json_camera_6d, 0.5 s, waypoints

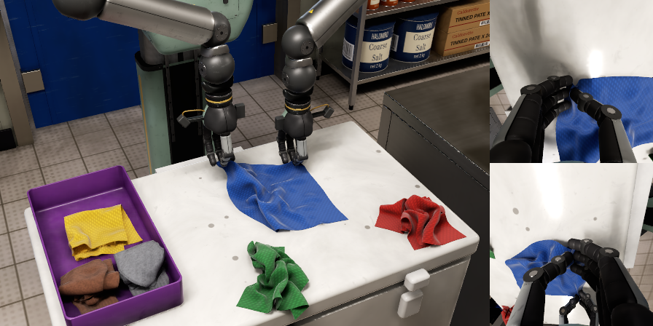R -51 -9 1426, 4 85 53, -35 -48 80, 0, tips 0 -6 143, 23 4 144, 0 11 147, -23 4 145. L 124 -11 1512, 1 80 61, 32 57 -76, 0, tips 0 7 142, 23 -7 144, 0 -10 146, -23 -7 144. Base. Camera 1780, 0 -80 -60
{"right": {"position": [-0.051, -0.009, 1.426], "rotation": [-0.938, 0.213, -0.275, -0.346, -0.483, 0.805], "gripper": 0.000, "thumb": [0.000, -0.006, 0.143], "index": [0.023, 0.004, 0.144], "middle": [0.000, 0.011, 0.147], "ring": [-0.023, 0.004, 0.145]}, "left": {"position": [0.124, -0.011, 1.512], "rotation": [0.948, -0.203, 0.247, 0.319, 0.571, -0.757], "gripper": 0.000, "thumb": [0.000, 0.007, 0.142], "index": [0.023, -0.007, 0.144], "middle": [0.000, -0.010, 0.146], "ring": [-0.023, -0.007, 0.144]}, "base": [0.000, 0.000, 0.000]}

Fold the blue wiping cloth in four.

{"right": {"position": [-0.051, -0.009, 1.426], "rotation": [-0.938, 0.213, -0.275, -0.346, -0.483, 0.805], "gripper": 0.000, "thumb": [0.000, 0.000, 0.141], "index": [0.023, 0.005, 0.144], "middle": [0.000, 0.003, 0.144], "ring": [-0.023, 0.004, 0.145]}, "left": {"position": [0.125, -0.016, 1.507], "rotation": [0.947, -0.203, 0.247, 0.320, 0.571, -0.756], "gripper": 0.000, "thumb": [0.000, 0.002, 0.140], "index": [0.023, -0.006, 0.144], "middle": [0.000, -0.006, 0.144], "ring": [-0.023, -0.007, 0.144]}, "base": [0.000, 0.000, 0.000]}
